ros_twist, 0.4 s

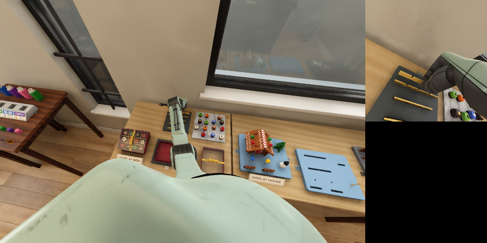R 547 535 59, 1 1 -100, 90 43 1, 0, tips 20 48 148, 23 65 150, 8 52 85, -13 48 75. Base. Head 44 56. Camera 81 50 915, 40 39 -83, 69 -72 0

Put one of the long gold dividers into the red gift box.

twist: {linear: {x: -0.148, y: -0.100, z: 0.018}, angular: {x: 0.00, y: 0.00, z: 0.00}}
gripper: {position: 0.000}
thumb: {thumb_x: 0.000, thumb_y: 0.000, thumb_z: 0.000}
index: {index_x: 0.000, index_y: 0.000, index_z: 0.000}
middle: {middle_x: 0.000, middle_y: 0.000, middle_z: -0.010}
ring: {ring_x: 0.000, ring_y: 0.001, ring_z: -0.007}
cmd_vel: {linear: {x: 0.000, y: 0.000}, angular: {z: 0.000}}
head: {pan: 0.00, tilt: 0.00}
